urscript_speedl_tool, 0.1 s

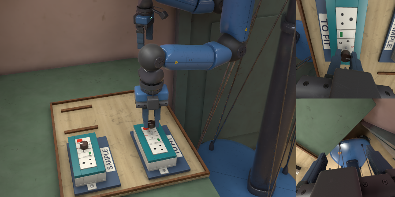R -13 627 1402, 0 100 0, 34 0 94, 94. L 8 665 885, 0 100 1, -99 0 -12, 24. Base. Camera 775, 0 55 84, 100 0 0

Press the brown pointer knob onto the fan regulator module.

speedl(in_tool([0.000, 0.000, 0.000, 0.00, 0.00, 0.00]), a=5) # right
rq_move(0) # right
speedl(in_tool([0.016, 0.005, 0.030, 0.00, -0.01, -0.23]), a=5) # left
rq_move(252) # left
set_base([0.000, 0.000, 0.00])
